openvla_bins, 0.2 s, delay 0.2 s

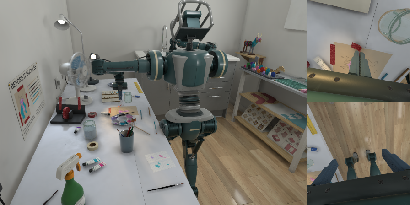R 155 -311 1700, -3 91 42, 97 -7 22, 110. L -258 -34 1531, -1 94 33, 98 -5 19, 1. Base. Camera 685, 3 -91 -42

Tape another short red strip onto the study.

128 128 128 128 128 128 255 134 133 130 130 133 131 0 128 128 128
